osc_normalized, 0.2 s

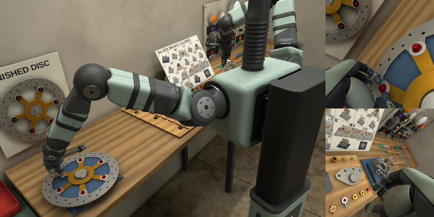R 454 -298 1072, 0 0 -100, 62 -79 0, 23, tips 13 21 104, 20 58 105, 5 57 105, -9 34 55. L 397 599 883, 0 0 -100, -98 -22 0, 11, tips 14 -22 91, 15 -55 92, 5 -37 55, -8 -35 49. Base. Camera -409 618 1511, 75 -45 -49, -55 -83 -8

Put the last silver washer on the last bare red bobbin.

[0.000, 0.000, 0.000, 0.000, 0.000, 0.000, 0.42, 0.000, 0.000, 0.000, 0.000, 0.000, 0.000, 0.000, 0.000, 0.000, 0.000, 0.000, 0.000, 0.000, 0.000, 0.000, 0.000, 0.000, 0.000, 1.00, 0.000, 0.000, 0.000, 0.000, 0.000, 0.000, 0.000, 0.000, 0.000, 0.000, 0.000, 0.000, 0.000, 0.000, 0.000]
